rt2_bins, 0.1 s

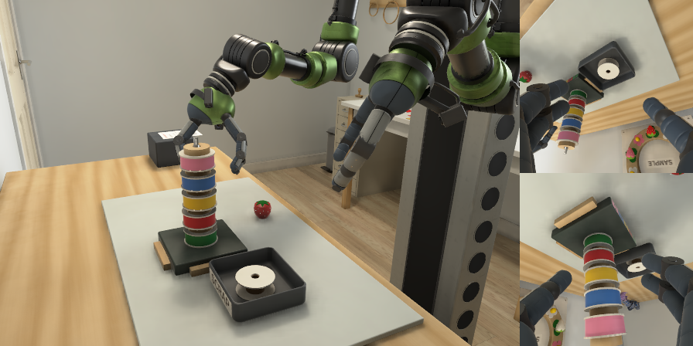R 586 61 139, 22 55 -80, -91 42 4, 71, tips 0 -45 145, 12 44 147, -12 43 147. L 501 351 216, 33 -29 -90, 65 76 0, 76, tips 0 47 145, 12 -46 147, -12 -46 147. Base. Camera 808 758 388, -39 -85 -34, -91 42 0

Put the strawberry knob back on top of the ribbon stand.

0 117 127 125 116 142 124 110 128 128 128 128 128 128 128 128 128 128 128 128 128 128 128 102 128 128 128 128 128 128 128 128 128 128 128 128
